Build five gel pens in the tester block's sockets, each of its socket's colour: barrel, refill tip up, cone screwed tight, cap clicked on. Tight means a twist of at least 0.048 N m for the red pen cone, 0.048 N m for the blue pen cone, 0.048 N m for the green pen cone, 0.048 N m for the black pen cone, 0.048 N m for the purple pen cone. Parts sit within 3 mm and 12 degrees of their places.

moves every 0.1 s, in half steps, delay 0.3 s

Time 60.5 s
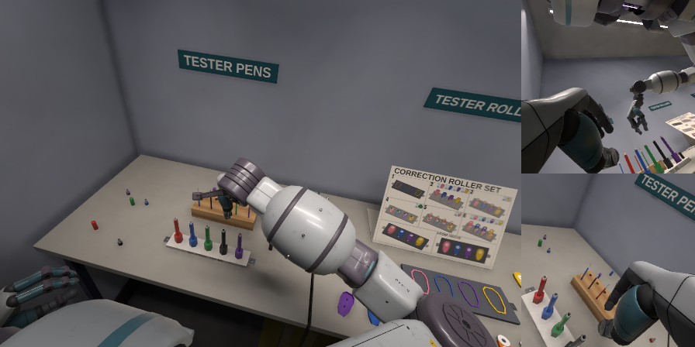C537 R489636393498600508480492598008t521537653i523578655m509552588e585611295 L396659331573526563480597483030t522467654i530417655m506416654e333647188

R519522588502498500500m500501502
R513558564
R508588539m500501502
R505600517
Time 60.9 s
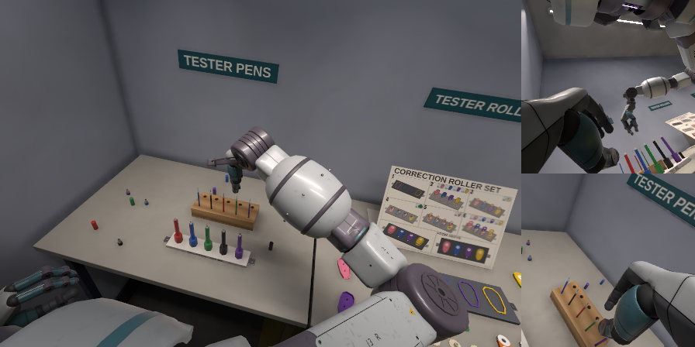C537 R493633414498600507478492597007t521538653i523578655m509553591e580610306 L396660331573526563480597483030t522467654i530417655m506416654e333647188

R503596505
R500574498e498526481
R501548496
R500524498
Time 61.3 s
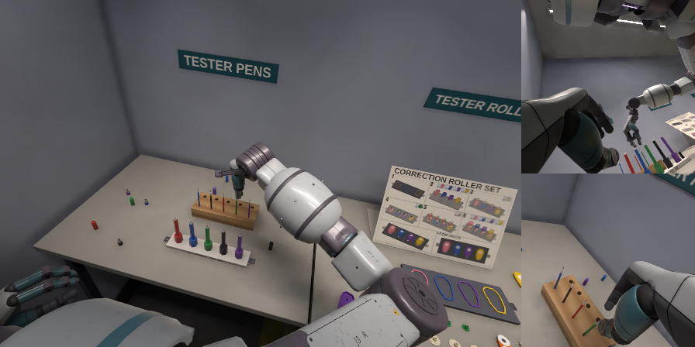C537 R494652420498600508478492597008t521538653i523578655m509554593e577619305 L396660331573526563480597483030t522467654i530417655m506416654e333647188

hold
hold
hold
R498500498
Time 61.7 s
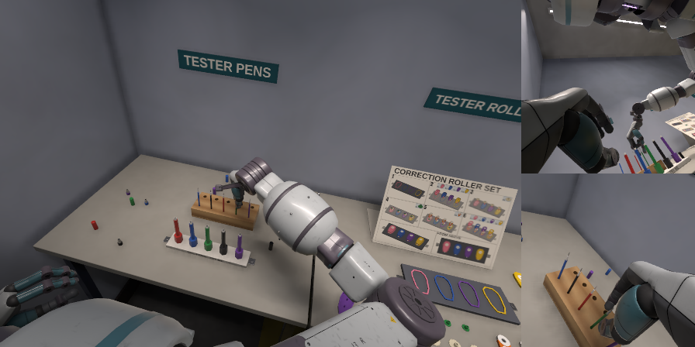C537 R494659419498600508478491597008t521538653i523578655m509554593e577621304 L396660331573526563480597483030t522467654i530417655m506416654e333647188

R496498497
hold
hold
hold
Rt500504500i501494500
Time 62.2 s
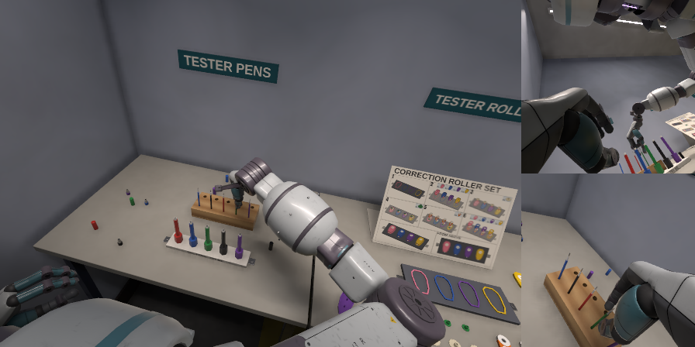C537 R494659419498600508478491597008t521538653i523578655m509554593e577621303 L396660331573526563480597483030t522467654i530417655m506416654e333647188

Rt500506500i501493500
Ri501493500
Rt500505500i501493500
Rt500505500i501493500
Rt500505500
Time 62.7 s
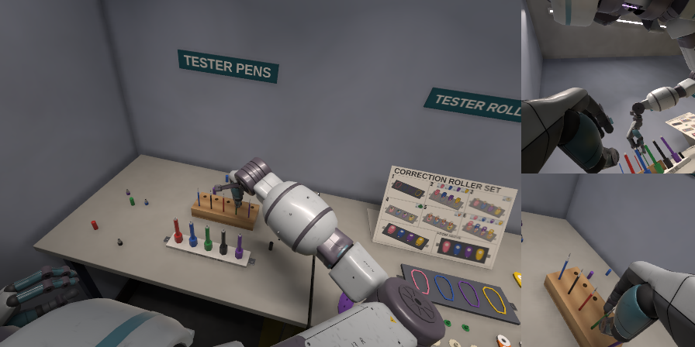C537 R494659419498600508478491597000t521543653i524572656m509554593e577621304 L396660331573526563480597483030t522467654i530417655m506416654e333647188

R500488500t500501500
R500464500t501504498i501495498m500500498
R500432500m500500496
R498402498i500497499
